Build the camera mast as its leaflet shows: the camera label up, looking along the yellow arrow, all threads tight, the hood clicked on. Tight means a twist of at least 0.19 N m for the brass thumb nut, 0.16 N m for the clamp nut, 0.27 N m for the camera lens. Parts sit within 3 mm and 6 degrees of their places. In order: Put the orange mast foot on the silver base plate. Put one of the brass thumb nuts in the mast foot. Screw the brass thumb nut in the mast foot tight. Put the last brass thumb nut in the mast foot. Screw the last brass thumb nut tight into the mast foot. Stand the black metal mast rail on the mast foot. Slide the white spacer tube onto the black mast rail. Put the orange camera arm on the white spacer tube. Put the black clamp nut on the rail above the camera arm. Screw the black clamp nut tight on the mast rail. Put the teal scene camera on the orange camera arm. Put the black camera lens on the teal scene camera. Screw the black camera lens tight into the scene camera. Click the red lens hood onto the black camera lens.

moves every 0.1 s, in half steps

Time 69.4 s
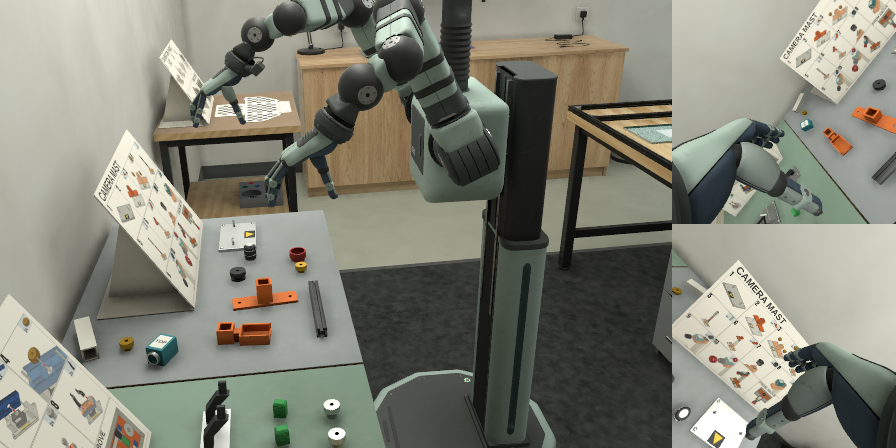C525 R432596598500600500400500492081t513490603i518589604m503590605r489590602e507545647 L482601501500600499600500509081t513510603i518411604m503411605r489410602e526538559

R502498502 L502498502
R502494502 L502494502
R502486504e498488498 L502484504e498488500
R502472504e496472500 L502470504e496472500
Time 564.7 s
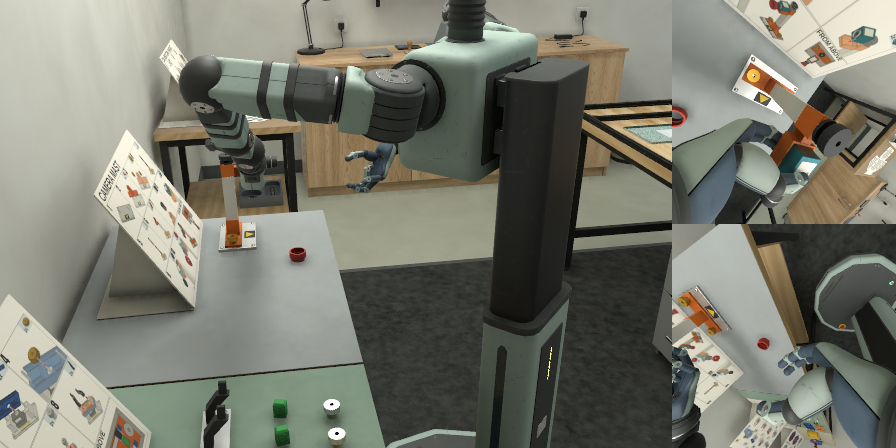C525 R504633611416496446507598482049t513509604i520571605m505571605r492533555e572552668 L443631619496500600504400500033t514486604i520440605m505441605r492463547e445558519

R538500459547466523500
R533502458545466525500
R529506454543466525500
R523510453541464527500 Li498520494
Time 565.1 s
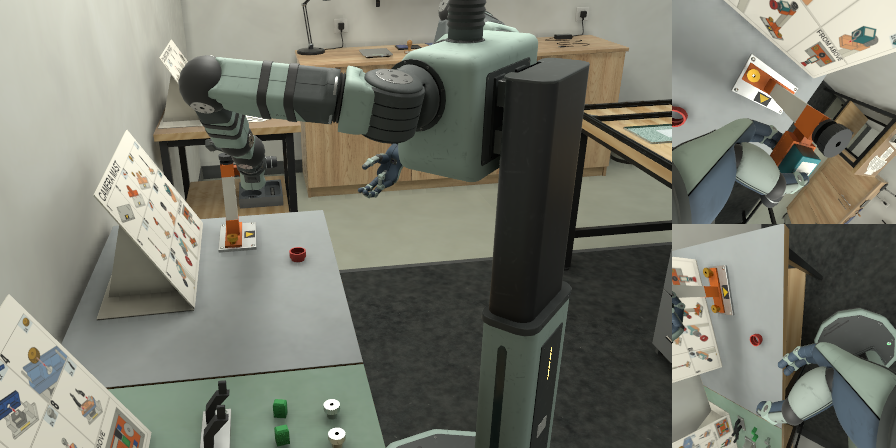C525 R512634602433505426490598516049t513509604i520571605m505571605r492533555e570552668 L444631619496500600504400500033t514485604i520440605m505441605r492463547e445558519

R518514452540464530500 Lt502465488
R514516450540464532500
R512518448538462534500
R506520449534460534500 Lt502466488
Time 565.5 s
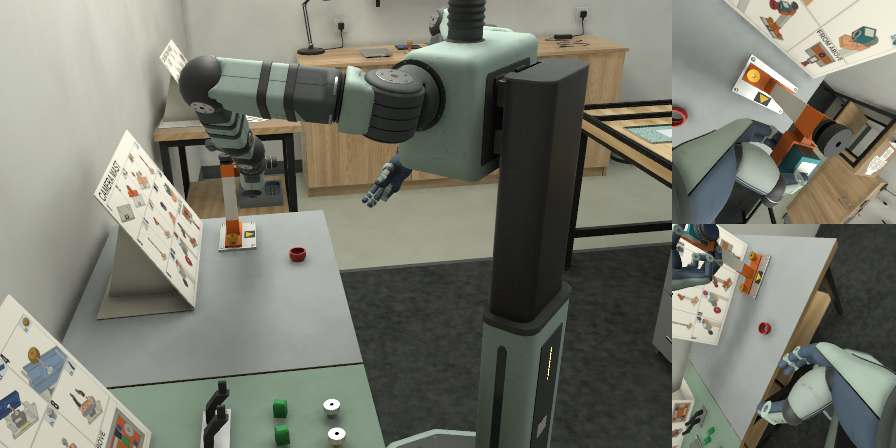C525 R515638591453516413461584537049t513509604i520571605m505571605r492533555e564562668 L443631619496500600504400500033t513485604i520440606m505440605r492463547e445558519

R502522449532460534500
R498524448530460535500
R496526448531460537500 Lt501466488
R492528451531458537500
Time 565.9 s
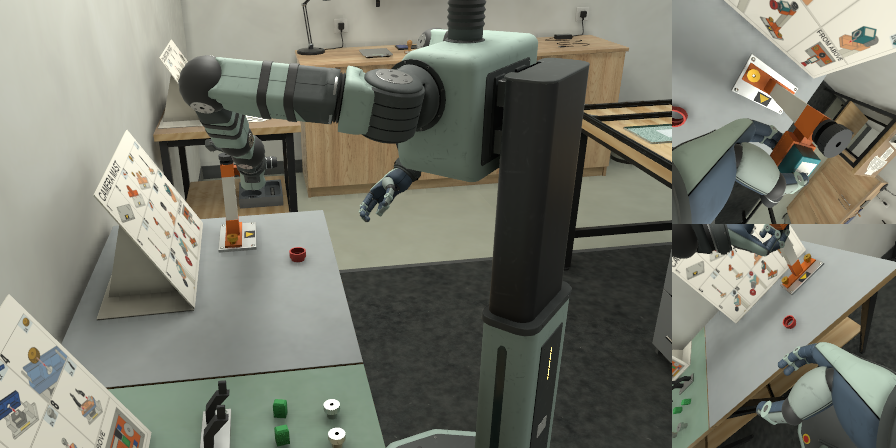C525 R515644580475528407430561537049t513509604i520571605m505571605r492533555e556574666 L443631619496500600504400500033t513485604i520440606m505440605r492463547e445558519

R490526453530458535500
R485522457530458535500
R480520464532458532500
R476518471534458530500
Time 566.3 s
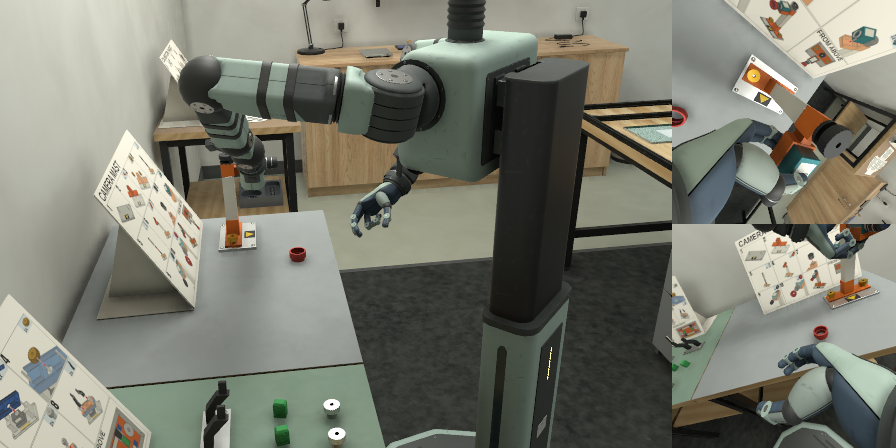C525 R512650570496545411408533521049t513509604i520571605m505571605r492533555e545578660 L443631619496500600504400500033t512485604i520440606m505440605r492463547e445558519

R471516479534460528500
R464512488536460528500
R459508497539460528500
R453502508541462525500
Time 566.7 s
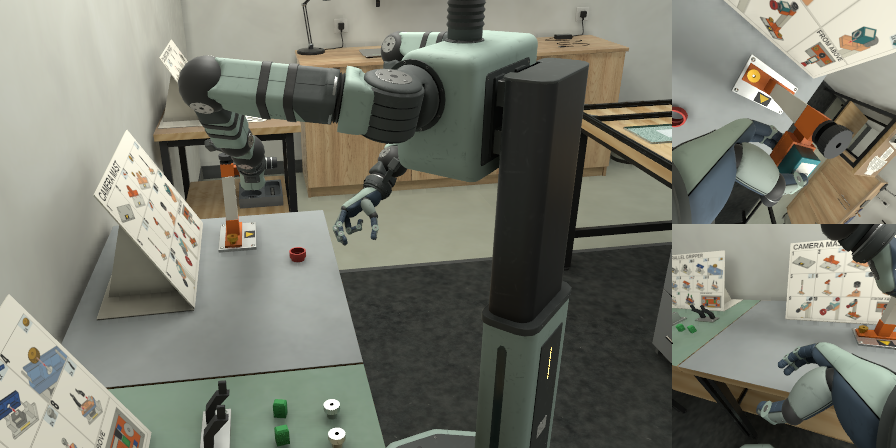C525 R505653568509568427400509497049t513509604i520571605m505571605r492533555e533570651 L443631619496500600504400500033t512485604i520440606m505440605r492463547e445558519

R446498520543462523500
R439494531545464521500
R434492540547466521500
R431490546549466520500
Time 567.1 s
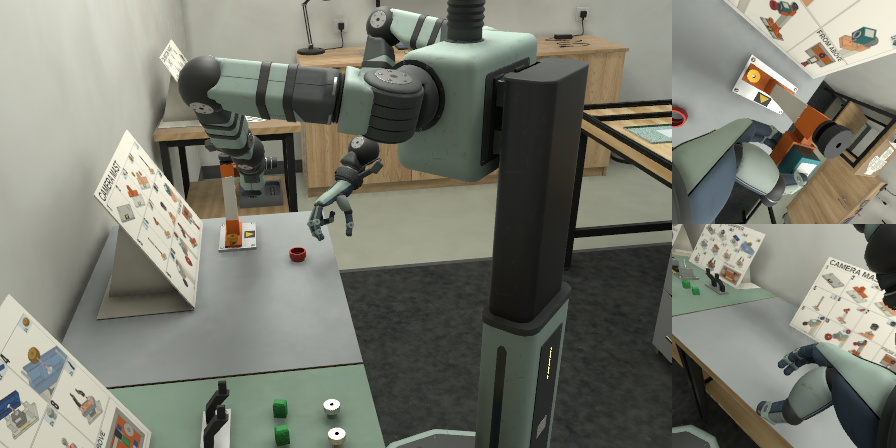C525 R491653575512589457405498470049t513509604i520571605m505571605r492533555e525554640 L443631619496500600504400500033t512485604i520440606m505440605r492463547e445558519

R429492551549466520500
R429500551549468520500
R437510546542472517500
R456522533530480513500
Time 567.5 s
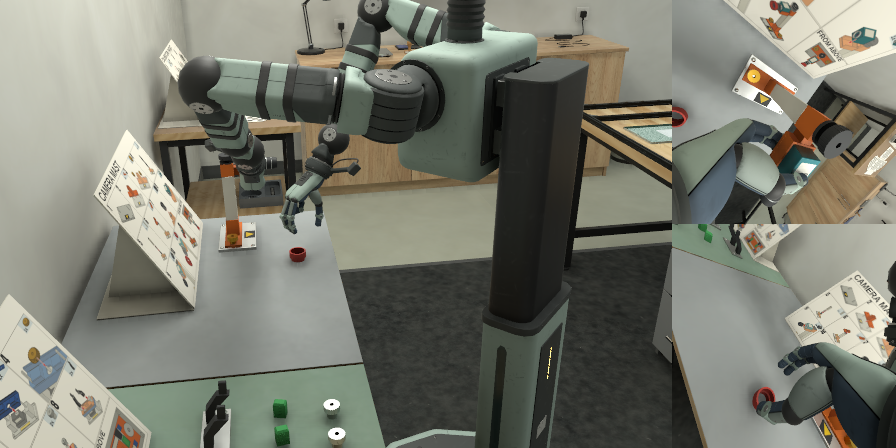C525 R475654587504600493415500447049t513509604i520571605m505571605r492533555e520545628 L443631619496500600504400500033t512485604i520440606m505440605r492463547e445558519

R474528521519488508500
R491524509
R502516502
R504512500500500502500
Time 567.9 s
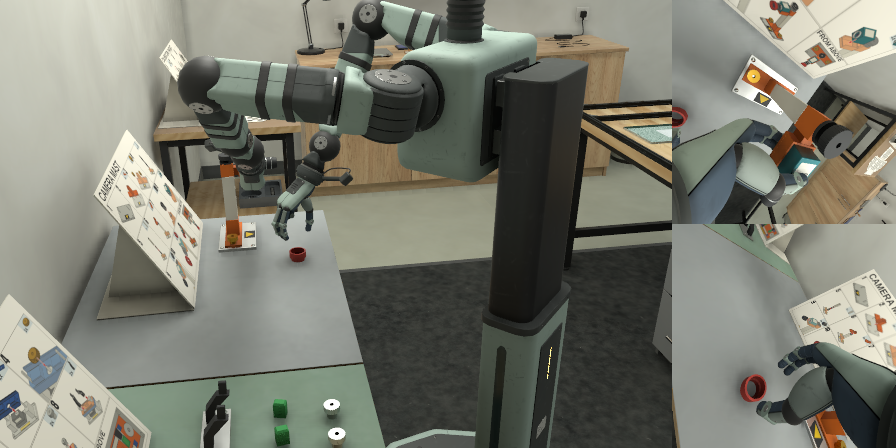C525 R471659590501600501418502443049t513509604i520571605m505571605r492533555e518549626 L443631619496500600504400500033t512485604i520440606m505440605r492463547e445558519

R504508500
R504506500
R502504500
R502502500
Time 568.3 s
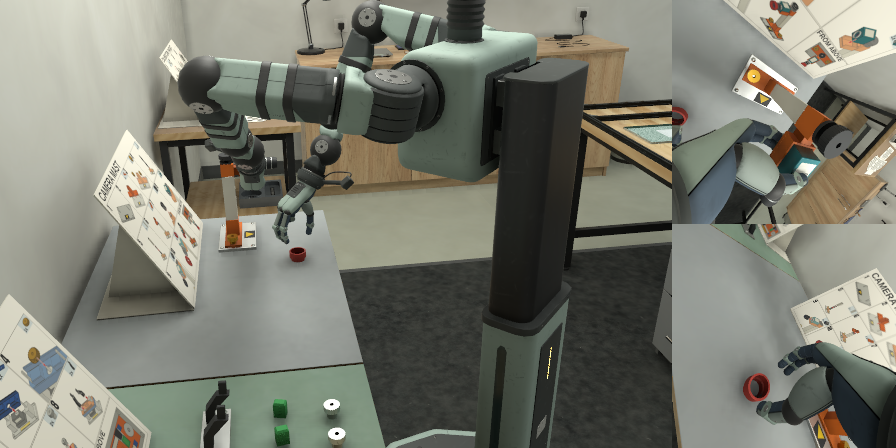C525 R471661590501600501418501443049t513509604i520571605m505571605r492533555e517551626 L443631619496500600504400500033t512485604i520440606m505440605r492463547e445558519

hold
R504500500
R504500500
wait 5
R504498502
hold
R504498502
hold
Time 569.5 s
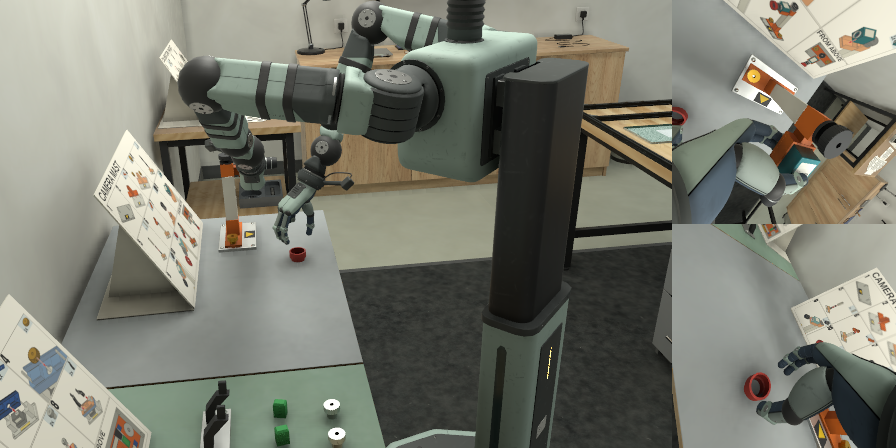C525 R471661590501600501418501443049t513509604i520571605m505571605r492533555e517551626 L443631619496500600504400500033t512485604i520440606m505440605r492463547e445558519

hold
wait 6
R502510498498500500500
R499524494
R499534494498500500500
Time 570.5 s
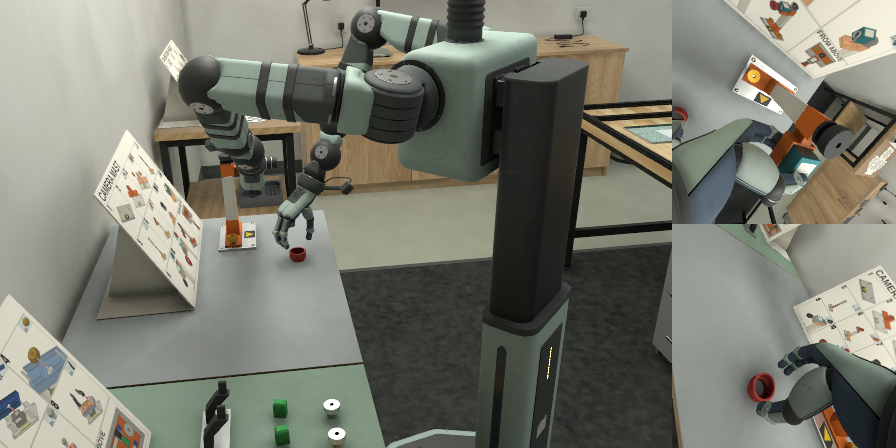C525 R471665589501600500418501443049t513509604i520571605m505571605r492533555e517554626 L443631619496500600504400500033t512485604i520440606m505440605r492463547e445558519

R500536498
R502532500
R504524500
R504512500
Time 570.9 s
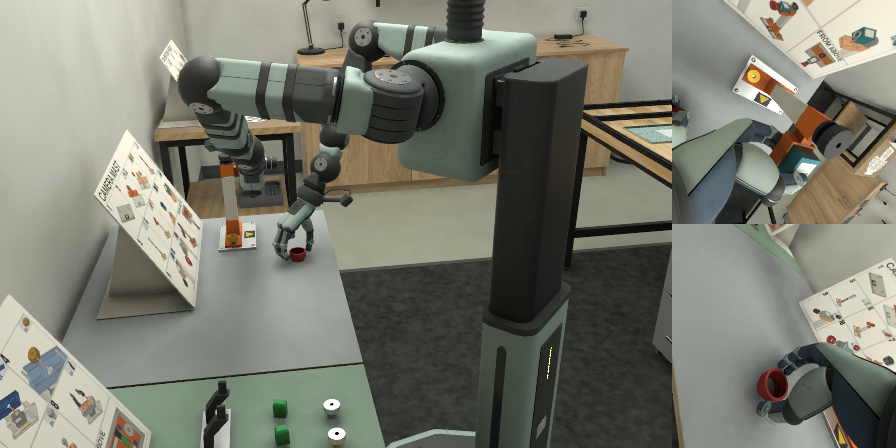C525 R471672589501600500418501443049t513509604i520571605m505571605r492533555e516561625 L443631619496500600504400500033t512485604i520440606m505440605r492463547e445558519

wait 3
Rt500504500i500497500m500497500
Rt500506500i500494500m500495500
hold
Rt500505500i500495500m500495500
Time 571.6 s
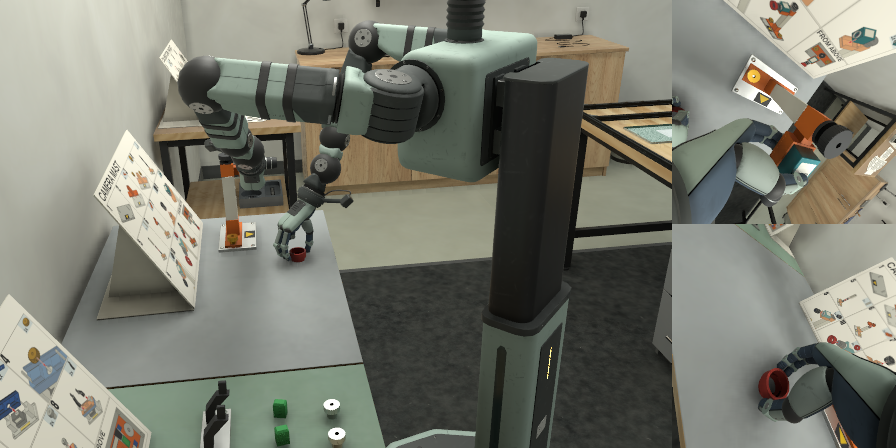C525 R471672589501600500418500443041t513513604i520566605m505567605r492533555e516561625 L443631619496500600504400500033t512485604i520440606m505440605r492463547e445558519

Rt500504500i500495500m500495500
Rt500504500m500495500
Ri500496500m500495500
Rt500498500i500501500m500495500
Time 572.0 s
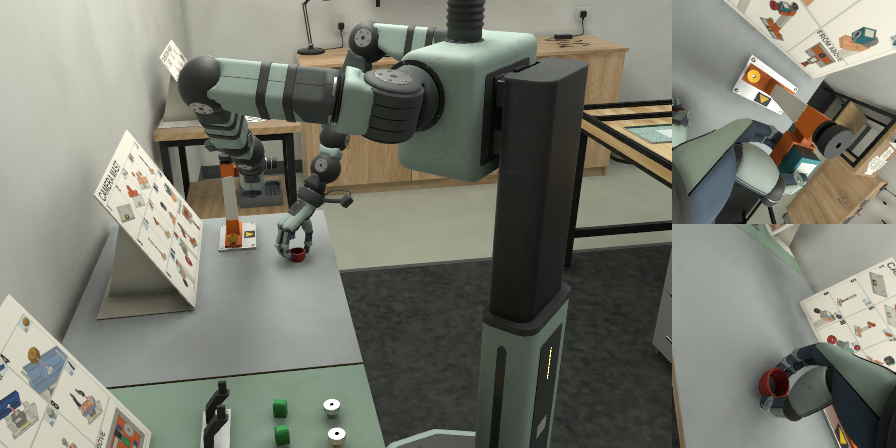C525 R471672589501600500418500443034t513516604i520562605m505562605r492533555e516561625 L443631619496500600504400500033t512485604i520440606m505440605r492463547e445558519

Rt500503500i500499500m500499500
Rt501515497i499494499m500495498r500501499
Rt502526493i499488498m500491497r500500497
Rt501520495i499491498m500492497
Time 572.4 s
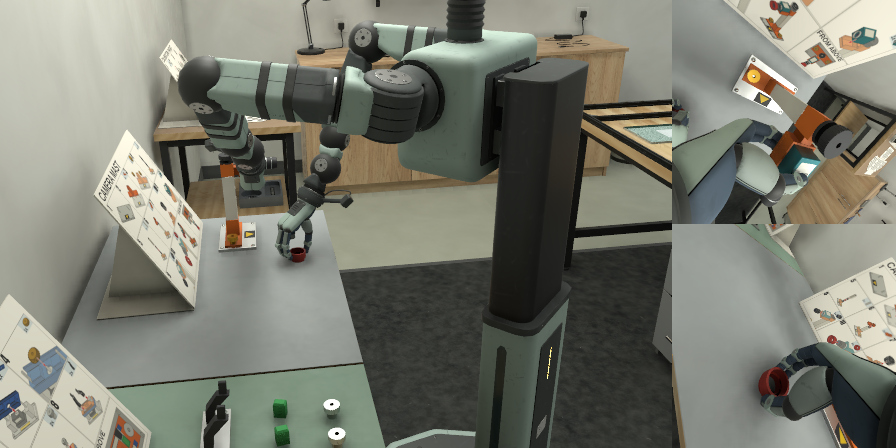C525 R471672589501600500418500443031t513518604i520562605m505560605r492534554e516561625 L443631619496500600504400500033t512485604i520440606m505440605r492463547e445558519

Rt501520495i499489498m500490497r500500498
Ri499488498r500500498
Rt501521494r500500498
Ri499488497m500489496r500500498
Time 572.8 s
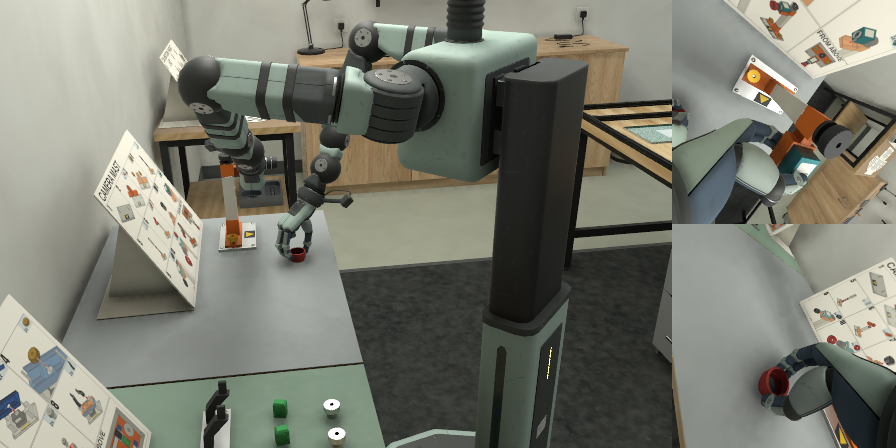C525 R471672589501600500418500443030t513518604i520561605m505560605r492534551e516561625 L443631619496500600504400500033t512485604i520440606m505440605r492463547e445558519

Rt502522494r500500498
Rr500501498
Rt502523493r500501498
Rt502524492i498488497r500501498
hold
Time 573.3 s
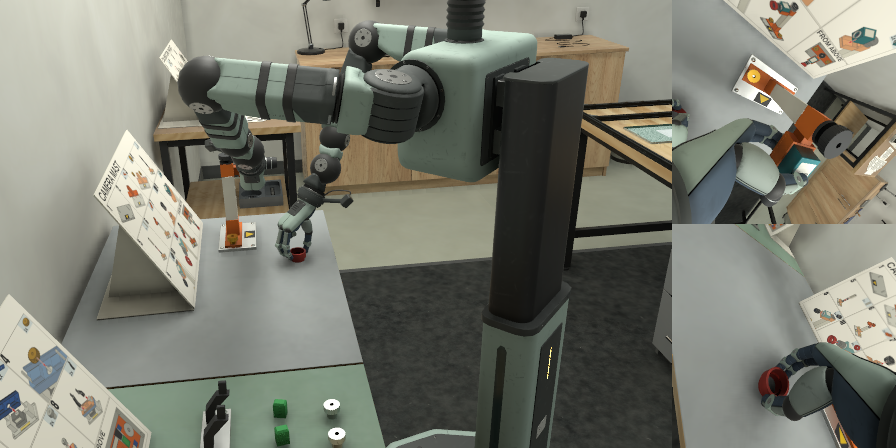C525 R471672589501600500418500443030t513518604i520561605m505560605r492535548e516561625 L443631619496500600504400500033t512485604i520440606m505440605r492463547e445558519

Rt503525492m500489496r500501499
Ri499487497m500488496r500501499
R504484502498502500500
R504456504492508499500t502526492i499486497
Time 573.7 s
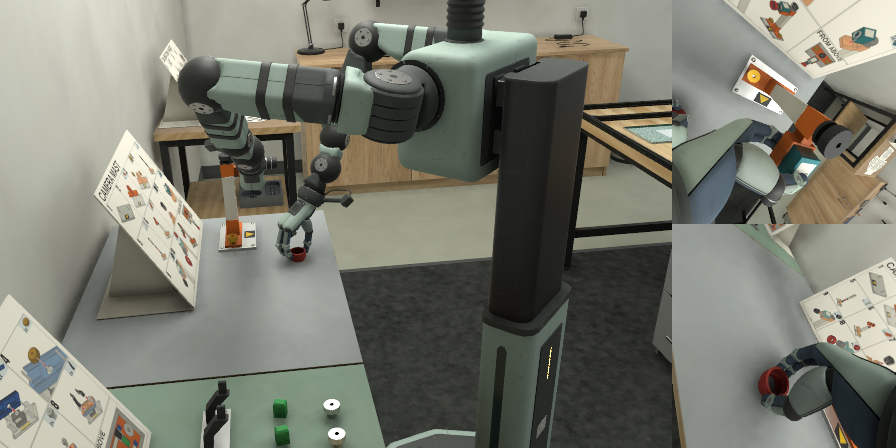C525 R471671589501600499418500443030t513518604i520561605m506560605r491536547e516560626 L443631619496500600504400500033t512485604i520440606m505440605r492463547e445558519

R503436510483518494500
R504436520471530489500t503527491m499487495
R507446527460538487500e542490570
R507462529456540485500
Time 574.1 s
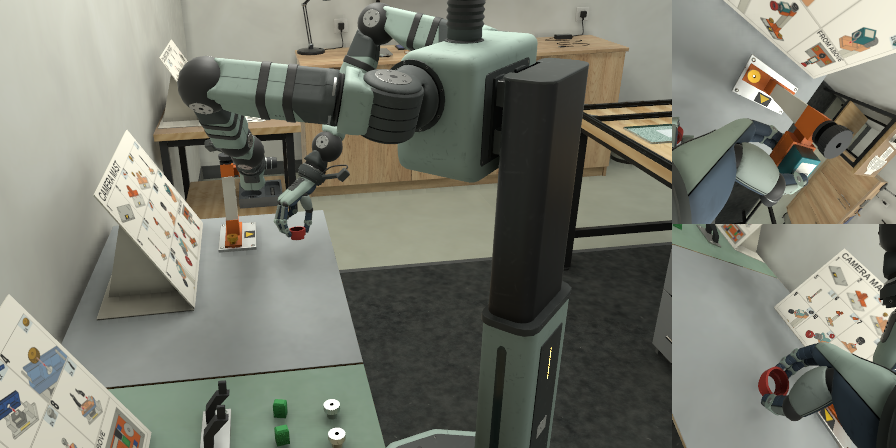C525 R471658592505598479408497462030t513518604i520561605m505560605r491536547e522553636 L443631619496500600504400500033t512485604i520440606m505440605r492463547e445558519

R507476527456542483500
R507482527458542483500
R507482525458542485500
R509484525456542485500
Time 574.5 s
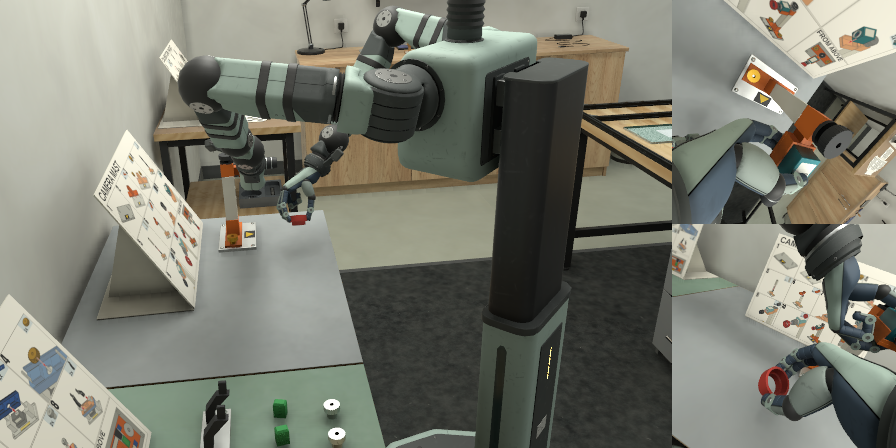C525 R472653597505584446400502494030t513518604i520561605m505560605r491536547e531557648 L443631619496500600504400500033t512485604i520440606m505440605r492463547e445558519

R509486527456542485500
R509484527458542485500
R511484525458540485500
R511486523456540485500
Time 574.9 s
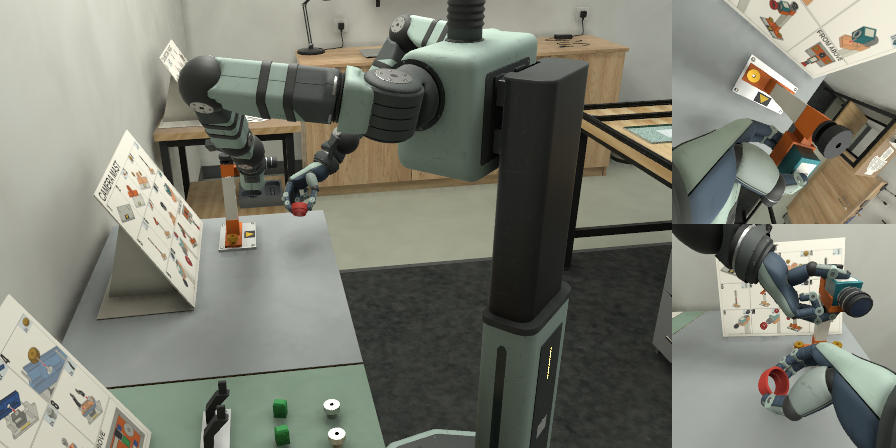C525 R473649603493563422404516523030t513518604i520561605m505560605r491536547e541563657 L443631619496500600504400500033t512485604i520440606m505440605r492463547e445558519

R511486521456542485500i498485496m500488496
R511486523458542485500
R511486523458542483500
R510486519458542483500
